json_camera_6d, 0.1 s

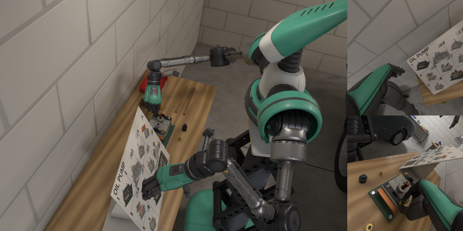R -86 -13 1568, -11 74 67, 7 68 -73, 2, tips 16 34 124, 16 58 124, 7 45 64, -10 42 57, -21 41 52. L -17 216 943, -11 74 67, 99 14 0, 96, tips 15 12 123, 21 -106 124, 4 -106 125, -13 -107 122, -28 -104 102. Base. Camera 1132, 11 -74 -67
{"right": {"position": [-0.086, -0.013, 1.568], "rotation": [0.991, 0.031, 0.128, 0.074, 0.675, -0.734], "gripper": 0.002, "thumb": [0.016, 0.034, 0.124], "index": [0.016, 0.058, 0.124], "middle": [0.007, 0.045, 0.064], "ring": [-0.010, 0.042, 0.057], "little": [-0.021, 0.041, 0.052]}, "left": {"position": [-0.017, 0.216, 0.943], "rotation": [0.091, -0.661, 0.745, 0.990, 0.140, 0.003], "gripper": 0.096, "thumb": [0.015, 0.012, 0.123], "index": [0.021, -0.106, 0.124], "middle": [0.004, -0.106, 0.125], "ring": [-0.013, -0.107, 0.122], "little": [-0.028, -0.104, 0.102]}, "base": [0.000, 0.000, 0.000]}

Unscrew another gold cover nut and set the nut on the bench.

{"right": {"position": [-0.085, -0.012, 1.568], "rotation": [0.990, 0.024, 0.135, 0.084, 0.675, -0.733], "gripper": 0.001, "thumb": [0.015, 0.035, 0.123], "index": [0.016, 0.060, 0.124], "middle": [0.007, 0.044, 0.065], "ring": [-0.010, 0.041, 0.057], "little": [-0.021, 0.041, 0.052]}, "left": {"position": [-0.017, 0.216, 0.943], "rotation": [0.091, -0.661, 0.745, 0.990, 0.141, 0.004], "gripper": 0.096, "thumb": [0.015, 0.012, 0.123], "index": [0.021, -0.106, 0.124], "middle": [0.004, -0.106, 0.125], "ring": [-0.013, -0.107, 0.122], "little": [-0.028, -0.104, 0.102]}, "base": [0.000, 0.000, 0.000]}
